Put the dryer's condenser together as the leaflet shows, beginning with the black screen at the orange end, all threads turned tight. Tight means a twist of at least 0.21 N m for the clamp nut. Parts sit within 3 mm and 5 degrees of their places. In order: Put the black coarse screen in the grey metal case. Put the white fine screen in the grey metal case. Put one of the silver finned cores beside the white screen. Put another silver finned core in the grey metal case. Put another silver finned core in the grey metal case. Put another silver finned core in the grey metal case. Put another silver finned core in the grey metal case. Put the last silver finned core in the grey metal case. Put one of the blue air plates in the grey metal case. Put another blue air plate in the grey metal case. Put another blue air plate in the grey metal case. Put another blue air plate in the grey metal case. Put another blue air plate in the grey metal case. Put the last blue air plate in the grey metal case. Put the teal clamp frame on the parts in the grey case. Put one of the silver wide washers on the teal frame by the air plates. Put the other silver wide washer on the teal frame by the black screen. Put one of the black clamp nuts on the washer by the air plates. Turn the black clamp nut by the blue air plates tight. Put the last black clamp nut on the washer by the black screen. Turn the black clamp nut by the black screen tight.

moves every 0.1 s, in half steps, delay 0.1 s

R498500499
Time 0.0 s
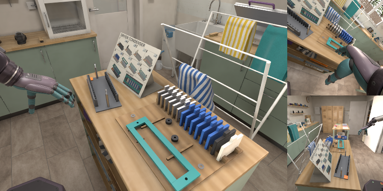C537 R425591359500600500589500545096t515488623i521606624m504606625r487607622l472604602e323508367

R498494499
R498480499e500482500
R498462499e500464500
R498452499e502450501
R498456499e503454499
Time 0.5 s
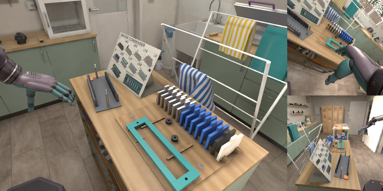C537 R425588359500600500589500545096t515488623i521606624m504606625r487607622l472604602e323506367

Re503468499
R500486500
hold
hold
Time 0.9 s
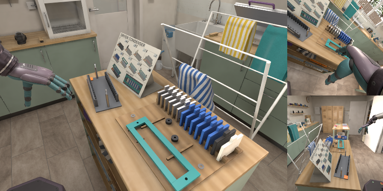C537 R425583359500600500589500545096t515488623i521606624m504606625r487607622l472604602e323500367

hold
hold
B503496500
B509490500
B516481500
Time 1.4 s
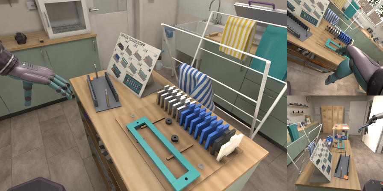C537 R425583359500600500589500545096t515488623i521606624m504606625r487607622l472604602e323500366

R505502496 B523474500
B529466500
B534460500
B539455500
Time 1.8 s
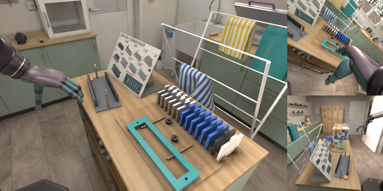C537 R437583353500600500589500545096t515488623i521606624m504606625r487607622l472604602e336500361

B542452500
B544450500
B545448499
B545448499
